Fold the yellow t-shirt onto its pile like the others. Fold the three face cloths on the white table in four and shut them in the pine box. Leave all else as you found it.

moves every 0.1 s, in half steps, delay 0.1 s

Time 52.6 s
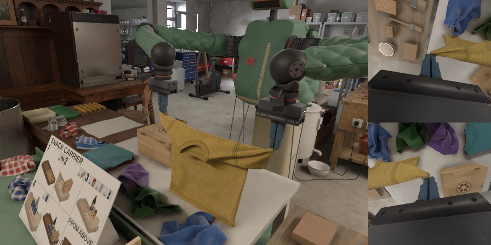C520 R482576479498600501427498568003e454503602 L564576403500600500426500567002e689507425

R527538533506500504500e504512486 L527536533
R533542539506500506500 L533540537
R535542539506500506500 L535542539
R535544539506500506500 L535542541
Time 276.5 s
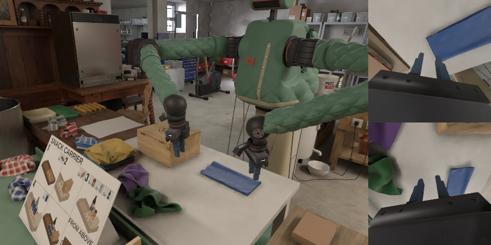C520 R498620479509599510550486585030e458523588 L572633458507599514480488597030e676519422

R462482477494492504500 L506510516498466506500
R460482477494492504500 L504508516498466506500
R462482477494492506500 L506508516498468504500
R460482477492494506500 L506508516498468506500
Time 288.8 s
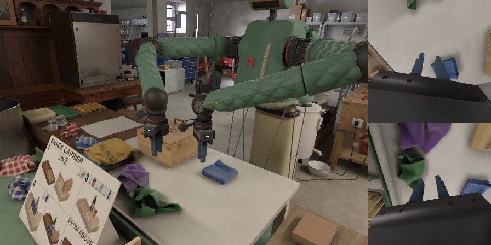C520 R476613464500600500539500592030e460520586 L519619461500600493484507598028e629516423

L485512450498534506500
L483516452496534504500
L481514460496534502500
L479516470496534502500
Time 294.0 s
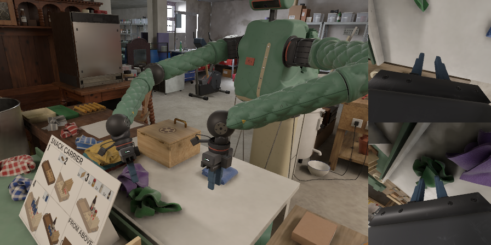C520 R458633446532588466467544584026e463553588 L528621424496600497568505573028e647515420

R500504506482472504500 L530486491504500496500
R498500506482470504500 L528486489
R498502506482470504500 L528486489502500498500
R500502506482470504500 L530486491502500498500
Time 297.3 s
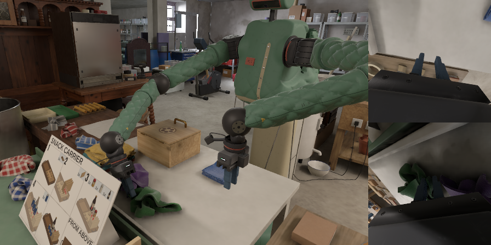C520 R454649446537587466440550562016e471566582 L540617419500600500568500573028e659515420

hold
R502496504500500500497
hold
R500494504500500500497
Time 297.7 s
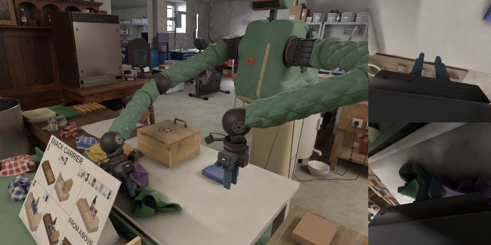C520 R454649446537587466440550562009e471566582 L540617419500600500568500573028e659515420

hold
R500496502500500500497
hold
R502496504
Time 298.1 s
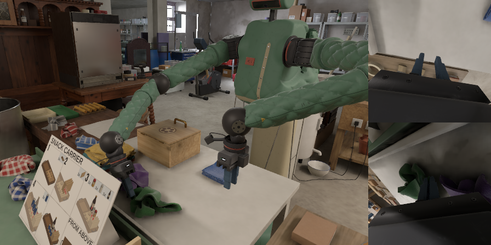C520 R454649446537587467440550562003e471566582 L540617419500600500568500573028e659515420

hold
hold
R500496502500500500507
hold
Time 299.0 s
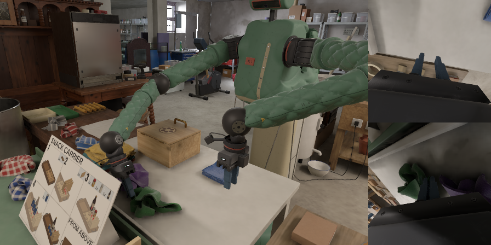C520 R454649446537587467440550563004e471566582 L540617419500600500568500573028e659515420

hold
R500496504
hold
hold
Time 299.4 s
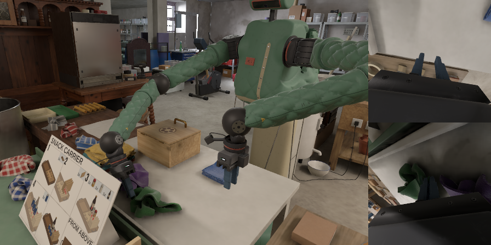C520 R454649446537586466440550562003e471566582 L540617419500600500568500573028e659515420

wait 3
R504460508506506502500
R506426512512512506500e488452490
R504410512514514506500e488442488
R506414512514514504500e494446484
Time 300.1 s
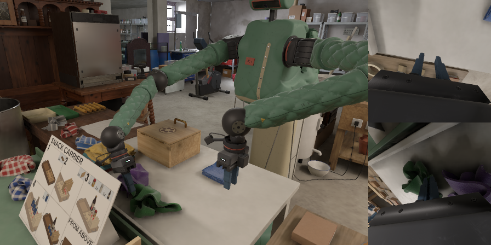C520 R454642447534588468442546567003e467560585 L540617419500600500568500573028e659515420

R512420510514518504500
R514426510516526504500
R518432510516530502500
R522430510516530502500
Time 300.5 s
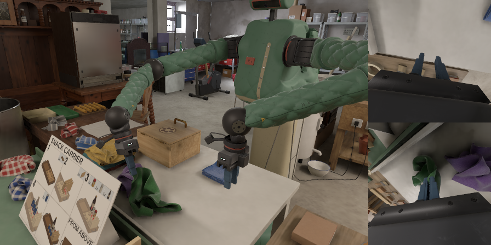C520 R457625449527593474452537580003e462546587 L540617419500600500568500573028e659515420

R522430510516530502500
R522430510518532502500
R522430512518532502500
R522430510516530502500
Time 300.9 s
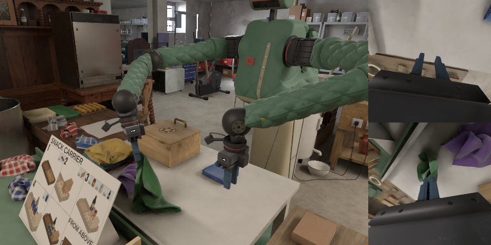C520 R461611450520596480472526592003e460534587 L540617419500600500568500573028e659514420

R524434512514530502500
R526438511512532504500
R528438511512534504500e512458476 Le480506500
R532438511510534502500e514458476
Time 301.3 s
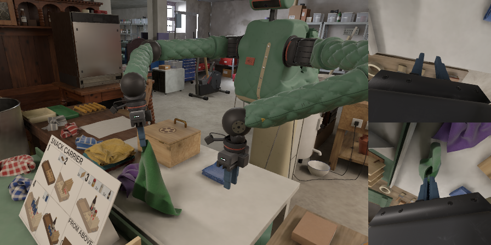C520 R466597452514598486495515599003e460522586 L540617419500600500568500573028e659514420

R532440511510532502500
R532438513510534504500
R534442513510534504500
R534440513510534504500
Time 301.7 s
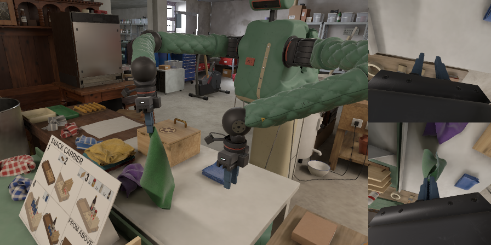C520 R473584454508599491520507598003e460511585 L540617419500600500568500573028e658514420

R538448519508534502500
R543458525506534502500
R549464531506534504500
R553468535506534504500
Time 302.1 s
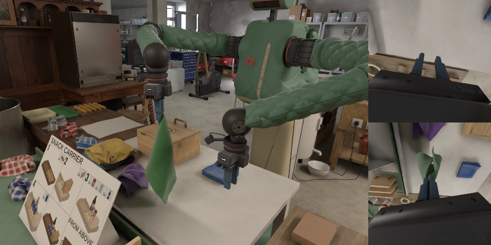C520 R482574457504600495544502590003e462501586 L540617419500600500568500573028e658514420

R553470535506534504500
R551474533506532504500e512474488
R532482521504520502500
hold
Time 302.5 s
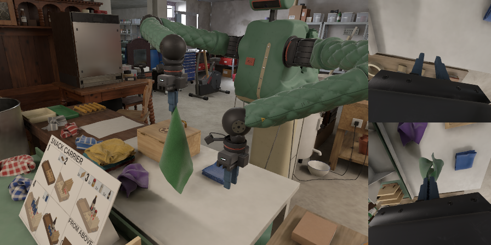C520 R493568464500600499566501575003e463493587 L540617419500600500568500573028e658514420

R500498504
hold
hold
hold
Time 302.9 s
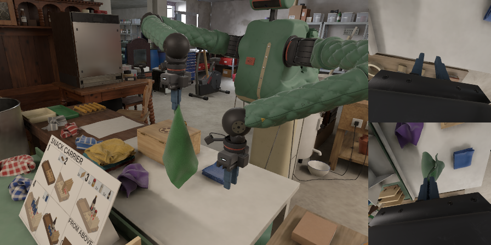C520 R494567465500600500568500574003e463492587 L540617419500600500568500573028e658514420

hold
L502496504
R500496504
hold
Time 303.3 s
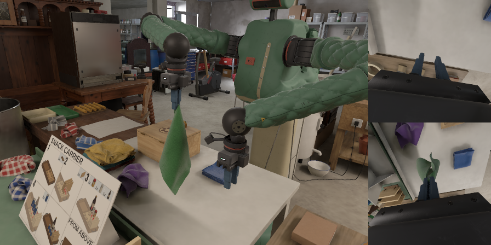C520 R494567465500600500567500574003e463492587 L540617419500600500568500573028e658514420

hold
hold
hold
hold
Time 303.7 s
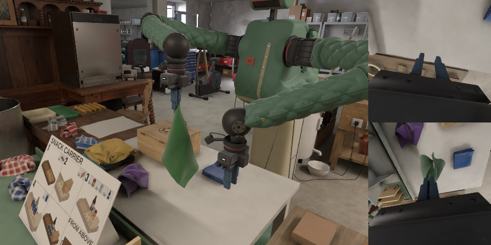C520 R494567465500600500567500574003e463492587 L540617419500600500568500573028e658514420

hold
hold
hold
hold
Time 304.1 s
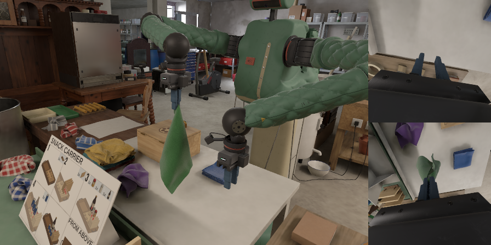C520 R494567465500600500567500574003e463492587 L540617419500600500568500573028e658514420

hold
hold
hold
hold
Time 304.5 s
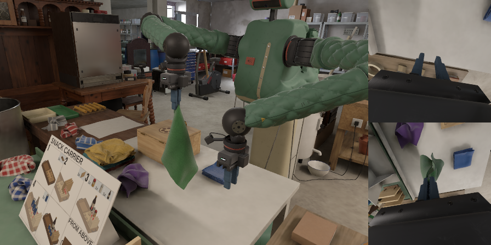C520 R494567465500600500567500574003e463492587 L540617419500600500568500573028e658514420

hold
hold
hold
hold
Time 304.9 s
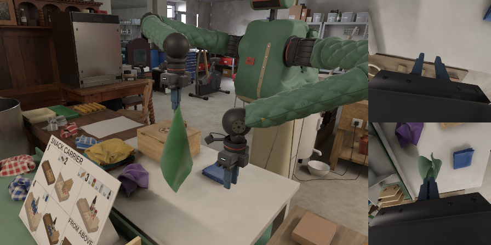C520 R494567465500600500567500574003e463492587 L540617419500600500568500573028e658514420

hold
hold
hold
hold
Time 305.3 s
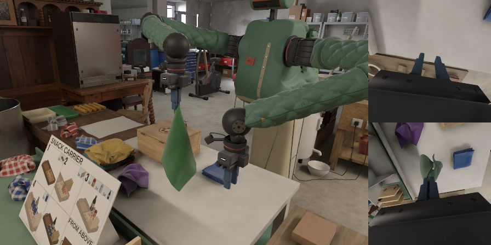C520 R494567465500600500567500574003e463492587 L540617419500600500568500573028e658514420

hold
hold
hold
hold
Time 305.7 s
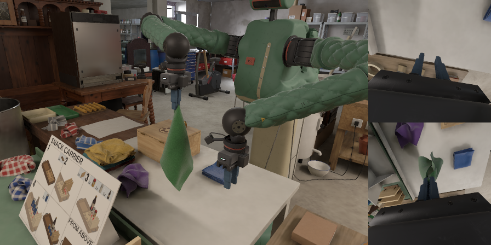C520 R494567465500600500567500574003e463492587 L540617419500600500568500573028e658514420

hold
hold
hold
hold
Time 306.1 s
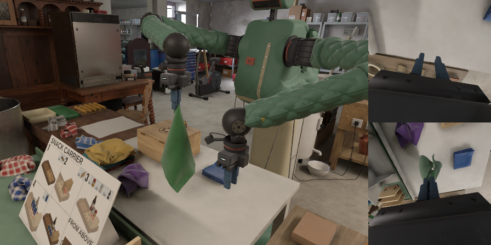C520 R494567465500600500567500574003e463492587 L540617419500600500568500573028e658514420

hold
hold
hold
hold
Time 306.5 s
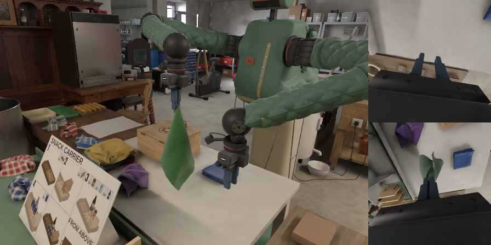C520 R494567465500600500567500574003e463492587 L540617419500600500568500573028e658514420

hold
hold
hold
hold
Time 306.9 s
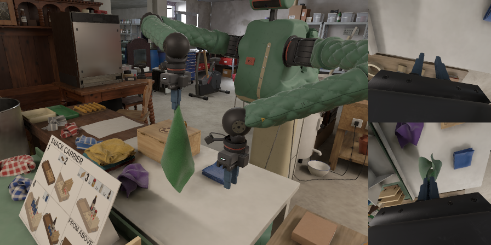C520 R494567465500600500567500574003e463492587 L540617419500600500568500573028e658514420

hold
hold
hold
hold
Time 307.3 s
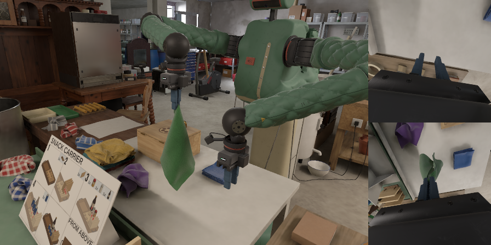C520 R494567465500600500567500574003e463492587 L540617419500600500568500573028e658514420

hold
hold
hold
hold
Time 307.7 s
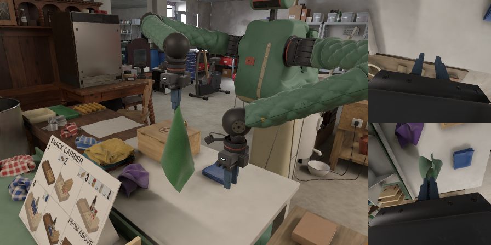C520 R494567465500600500567500574003e463492587 L540617419500600500568500573028e658514420

hold
hold
hold
hold
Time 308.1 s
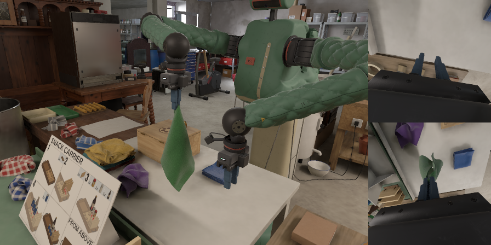C520 R494567465500600500567500574003e463492587 L540617419500600500568500573028e658514420

hold
hold
hold
hold
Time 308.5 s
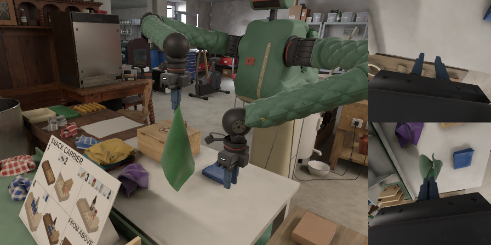C520 R494567465500600500567500574003e463492587 L540617419500600500568500573028e658514420

hold
hold
hold
hold
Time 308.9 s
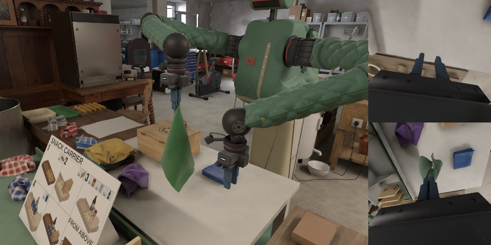C520 R494567465500600500567500574003e463492587 L540617419500600500568500573028e658514420

hold
hold
hold
hold
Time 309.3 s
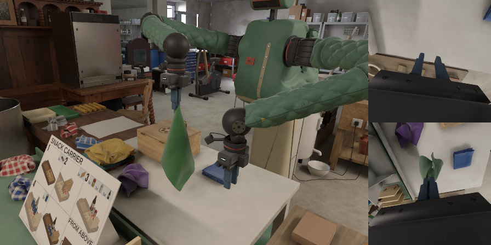C520 R494567465500600500567500574003e463492587 L540617419500600500568500573028e658514420

hold
hold
hold
hold
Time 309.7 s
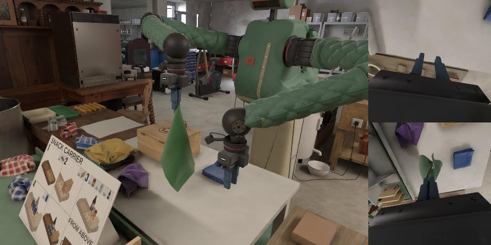C520 R494567465500600500567500574003e463492587 L540617419500600500568500573028e658514420

hold
hold
R524496496500516500500 L514492486
R548494487500532500500 L525488467
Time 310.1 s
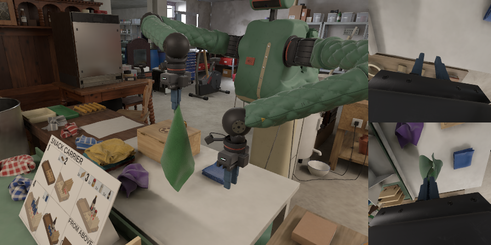C520 R494567465500600500569500573003e463492587 L540617419500600500568500573028e658514420

R560492483500536500500 L533486459
R560492483498536500500 L533486459
R556492485498536500500 L529484461
R554492487500536500500 L527484461
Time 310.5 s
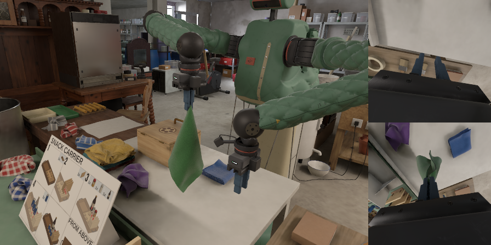C520 R507566460500600500586501551003e467489581 L547615410499600501568500573028e665514421

R554494487500536500500 L527486463e502502500
R554494485500536500500 L529486461e502500500
R556492483500536500500 L531484459e504504500
R556492483498536500500 L531486461e502504500
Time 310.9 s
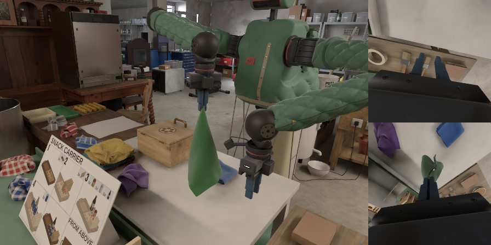C520 R519566456500600500597500526003e472487574 L553612400500600501568500573028e671513421

R556494485498536500500e537498455 L529486461
R556494485500536498500e539498453 L529484463
R554494483500536498500 L527484463
R552498483500534500500 L523486466
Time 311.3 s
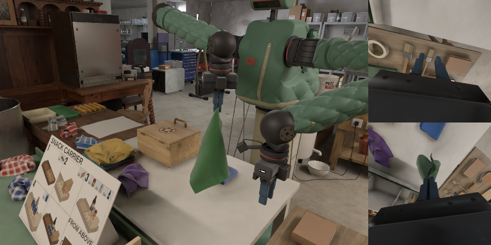C520 R532565452500600500600500499003e479483567 L560610391499600501568500573028e676513422

R552502481500536500500 L521488468
R556502479498536500500 L519488470
R556502479498536500500 L519488470
R554502481500536500500 L519488470
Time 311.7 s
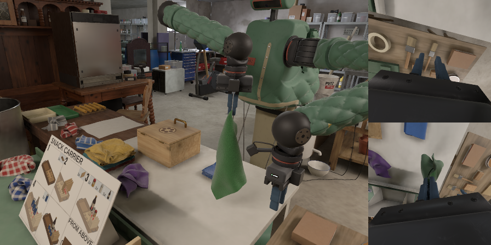C520 R543566447500600500596500472003e487481559 L564608383500600501568500573028e679514422

R554502481500534500500 L517486470
R554502481500534500500 L517486470e482502496
R554502479498536500500 L519488470e482500496
R552504479498536500500 L519486468e482500496
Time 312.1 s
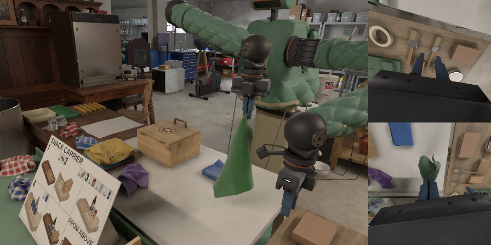C520 R555567442500600500585500447003e495480552 L568606376500600501568500573028e681514423

R546506481500534500500 L519488472
R532510485500528500500 L518490478
R496518492498516500500 L510492488
R462528499498506500500
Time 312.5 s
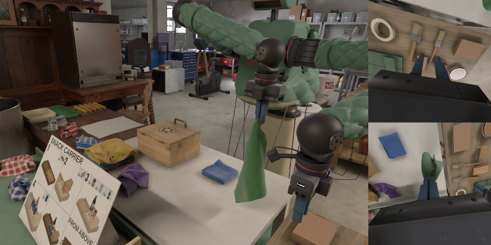C520 R563570437500600500571500429003e503480545 L572605369499600501568500573028e683513423

R444534503
R442536503
R444532501
R446530499500498502500
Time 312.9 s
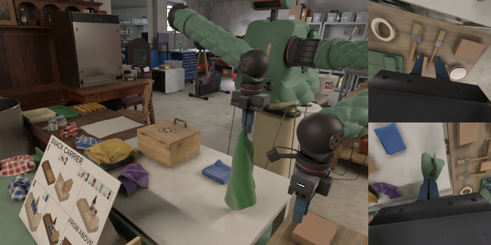C520 R551578436500600500570500429003e499485547 L572605369500600500568500573028e682513423

R444530501500496502500
R442530503
R442528501500498500500
R440530501500496500500
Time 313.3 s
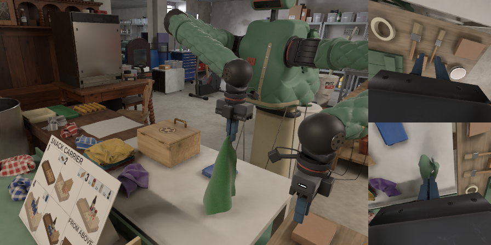C520 R539585436500600500571500430003e494490549 L572605369500600500568500573028e683513423

R440530501
R446526501498498500500
R470514503
R490502504
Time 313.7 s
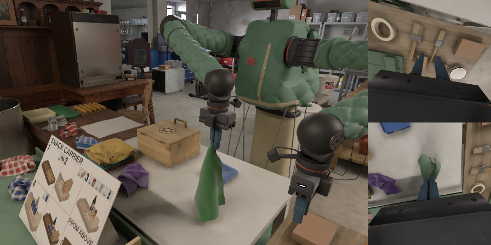C520 R527592435500600500573500432003e490496551 L572605369500600500568500573028e683513423

R500494504500500502500
hold
R500496502500500500500
hold
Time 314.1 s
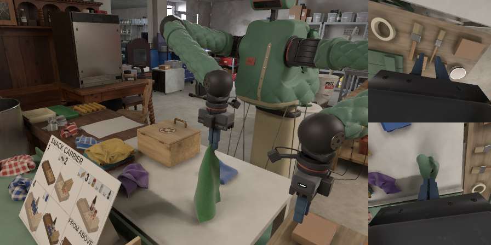C520 R526592435499600500573501432003e489496552 L572605369500600500568500573028e683513423

hold
L498496504
R502496504
hold
